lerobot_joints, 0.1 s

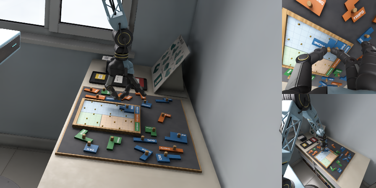R joints -24 41 -6 115 8 20 -11, 638 199 91, 8 1 -100, 91 40 8, 9, tips 0 -17 176, 30 105 171, 0 14 178, -30 113 167. Torso joints 579. Base. Camera 622 -1199 706, 8 92 -39, 99 -2 15
{"j1.pos": -23.9, "j2.pos": 41.0, "j3.pos": -5.6, "j4.pos": 114.6, "j5.pos": 8.1, "j6.pos": 20.2, "j7.pos": -11.3, "grip.pos": 6, "thumb_x.pos": 0.0, "thumb_y.pos": -17.5, "thumb_z.pos": 175.6, "index_x.pos": 30.3, "index_y.pos": 105.5, "index_z.pos": 171.1, "middle_x.pos": 0.0, "middle_y.pos": 14.4, "middle_z.pos": 178.1, "ring_x.pos": -30.3, "ring_y.pos": 113.0, "ring_z.pos": 166.8, "t1.pos": 578.8, "forward.pos": 0.0, "left.pos": 0.0, "turn_left.pos": 0.0}

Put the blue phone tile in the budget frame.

{"j1.pos": -19.3, "j2.pos": 39.6, "j3.pos": 0.8, "j4.pos": 117.9, "j5.pos": 0.9, "j6.pos": 18.6, "j7.pos": -24.9, "grip.pos": 0, "thumb_x.pos": 0.0, "thumb_y.pos": -14.1, "thumb_z.pos": 174.9, "index_x.pos": 30.3, "index_y.pos": 105.4, "index_z.pos": 171.2, "middle_x.pos": 0.0, "middle_y.pos": 8.5, "middle_z.pos": 176.1, "ring_x.pos": -30.3, "ring_y.pos": 114.8, "ring_z.pos": 165.3, "t1.pos": 578.8, "forward.pos": 0.1, "left.pos": 0.0, "turn_left.pos": 0.0}
